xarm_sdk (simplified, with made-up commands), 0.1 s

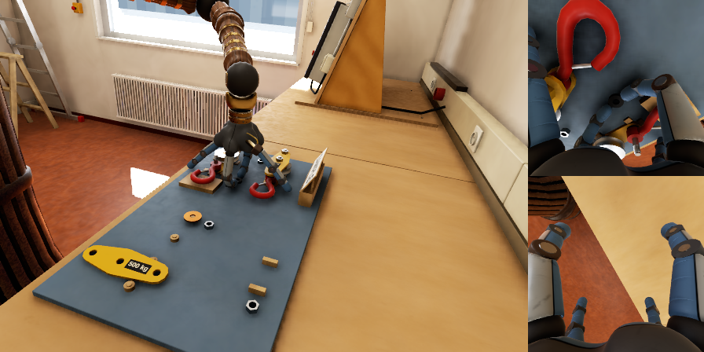R 353 -670 1252, 1 -1 -100, 17 -99 1, 195, tips 0 -110 179, 109 0 179, 0 109 179, -109 0 179. L 613 179 973, 0 1 -100, -18 -98 -1, 30, tips 0 25 163, 146 0 157, 0 -25 163, -146 0 157. Base. Camera 771 -603 1416, -9 88 -47, 99 15 8
right.set_servo_cartesian([353.0, -670.2, 1252.0, 179.6, -0.4, 9.9])
right.set_gripper_position(850)
right.move_thumb(0.0, -109.6, 178.9)
right.move_index(109.4, 0.0, 179.0)
right.move_middle(0.0, 109.4, 179.0)
right.move_ring(-109.4, 0.0, 179.0)
left.set_servo_cartesian([613.0, 178.9, 973.0, -179.6, 0.0, -10.1])
left.set_gripper_position(129)
left.move_thumb(0.0, 24.6, 163.0)
left.move_index(146.3, 0.0, 157.2)
left.move_middle(0.2, -24.6, 163.0)
left.move_ring(-146.2, 0.0, 157.2)
base.move(0.0, 0.0, 0.0)

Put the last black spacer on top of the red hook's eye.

right.set_servo_cartesian([352.8, -670.3, 1252.0, 179.5, -0.4, 9.9])
left.set_servo_cartesian([612.9, 178.8, 973.1, -179.6, 0.0, -10.1])
left.set_gripper_position(93)
left.move_thumb(0.0, 19.7, 163.0)
left.move_index(146.6, 0.0, 157.6)
left.move_middle(0.2, -19.7, 163.0)
left.move_ring(-146.9, 0.0, 157.4)
base.move(-0.1, 0.0, 0.0)
